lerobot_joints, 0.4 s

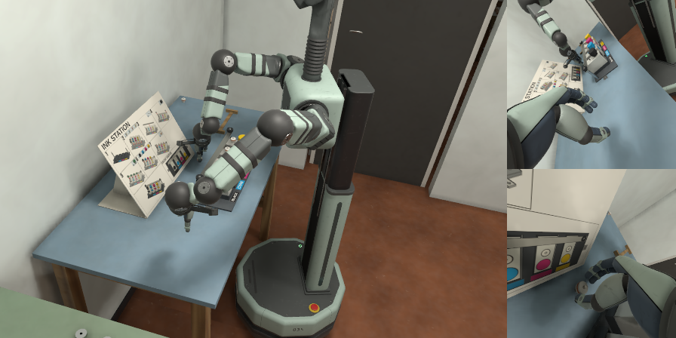R joints 109 -16 33 93 66 -24 94, 433 -127 848, 0 0 -100, 0 -100 0, 30, tips 12 18 105, 20 61 105, 5 61 106, -8 34 55. L joints 137 44 -16 73 -35 -73 -98, 454 429 1011, 0 0 -100, 0 100 0, 39, tips 13 -14 105, 20 -65 105, 5 -65 105, -8 -34 56. Torso joints 760. Base. Camera 399 1325 1864, -11 -80 -59, -99 8 7
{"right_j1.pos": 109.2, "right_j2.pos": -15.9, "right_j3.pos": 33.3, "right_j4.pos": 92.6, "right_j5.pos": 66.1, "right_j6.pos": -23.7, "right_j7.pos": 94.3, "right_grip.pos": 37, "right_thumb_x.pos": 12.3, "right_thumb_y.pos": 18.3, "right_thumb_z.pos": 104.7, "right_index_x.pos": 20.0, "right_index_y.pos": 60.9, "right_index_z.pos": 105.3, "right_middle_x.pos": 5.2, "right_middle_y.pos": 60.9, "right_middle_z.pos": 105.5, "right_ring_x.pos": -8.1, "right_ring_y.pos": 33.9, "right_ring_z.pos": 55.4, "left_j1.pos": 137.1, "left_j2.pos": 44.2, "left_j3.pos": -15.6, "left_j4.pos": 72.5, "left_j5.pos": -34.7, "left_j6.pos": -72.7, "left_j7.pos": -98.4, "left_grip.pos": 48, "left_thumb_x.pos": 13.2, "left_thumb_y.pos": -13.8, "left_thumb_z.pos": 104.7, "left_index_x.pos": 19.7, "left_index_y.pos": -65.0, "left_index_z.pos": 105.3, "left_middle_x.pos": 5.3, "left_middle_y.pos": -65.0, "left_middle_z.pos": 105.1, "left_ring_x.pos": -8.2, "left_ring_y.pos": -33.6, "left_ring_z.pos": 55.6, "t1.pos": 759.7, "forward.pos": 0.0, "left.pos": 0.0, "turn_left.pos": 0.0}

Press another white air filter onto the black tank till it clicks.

{"right_j1.pos": 107.6, "right_j2.pos": -16.4, "right_j3.pos": 32.5, "right_j4.pos": 91.4, "right_j5.pos": 65.7, "right_j6.pos": -23.0, "right_j7.pos": 94.5, "right_grip.pos": 1, "right_thumb_x.pos": 13.4, "right_thumb_y.pos": 31.6, "right_thumb_z.pos": 102.9, "right_index_x.pos": 19.6, "right_index_y.pos": 51.8, "right_index_z.pos": 104.9, "right_middle_x.pos": 5.3, "right_middle_y.pos": 50.5, "right_middle_z.pos": 104.3, "right_ring_x.pos": -8.1, "right_ring_y.pos": 33.9, "right_ring_z.pos": 54.5, "left_j1.pos": 137.0, "left_j2.pos": 44.2, "left_j3.pos": -15.5, "left_j4.pos": 72.4, "left_j5.pos": -34.7, "left_j6.pos": -72.7, "left_j7.pos": -98.4, "left_grip.pos": 47, "left_thumb_x.pos": 13.4, "left_thumb_y.pos": -13.7, "left_thumb_z.pos": 104.6, "left_index_x.pos": 19.7, "left_index_y.pos": -65.5, "left_index_z.pos": 105.3, "left_middle_x.pos": 5.1, "left_middle_y.pos": -65.1, "left_middle_z.pos": 105.2, "left_ring_x.pos": -8.2, "left_ring_y.pos": -33.6, "left_ring_z.pos": 55.7, "t1.pos": 759.7, "forward.pos": -0.1, "left.pos": 0.2, "turn_left.pos": 0.0}
